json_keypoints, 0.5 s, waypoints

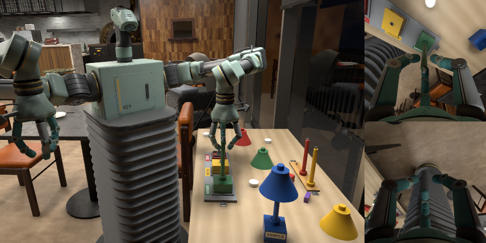R 354 -380 288, 0 0 -100, -99 -13 0, 33, tips 0 -25 147, 21 13 147, -21 12 147. L 456 151 195, 0 0 -100, 93 38 0, 25, tips 0 21 146, 18 -10 146, -18 -10 146. Base. Camera 1052 -424 559, -78 53 -32, 57 82 -3
{"right": {"points": [354.2, -380.2, 408.3, 380.8, -376.8, 288.3, 327.8, -383.6, 288.2], "thumb": [0.0, -24.7, 146.6], "index": [21.5, 12.6, 146.6], "middle": [-21.0, 12.5, 146.7]}, "left": {"points": [456.4, 150.9, 314.5, 477.0, 159.6, 194.5, 435.2, 142.6, 194.6], "thumb": [0.0, 20.6, 146.1], "index": [18.2, -10.2, 146.4], "middle": [-17.5, -10.5, 146.3]}, "base": [0.0, 0.0, 0.000]}

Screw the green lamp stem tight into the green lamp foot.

{"right": {"points": [354.3, -380.3, 408.2, 380.8, -376.9, 288.2, 327.9, -383.7, 288.2], "thumb": [0.0, -25.4, 146.7], "index": [21.4, 12.5, 146.6], "middle": [-21.0, 12.4, 146.7]}, "left": {"points": [456.6, 150.8, 314.6, 455.0, 173.8, 194.7, 457.4, 128.9, 194.5], "thumb": [0.0, 20.1, 146.1], "index": [18.4, -9.9, 146.3], "middle": [-17.8, -10.7, 146.5]}, "base": [0.2, -0.1, 0.000]}
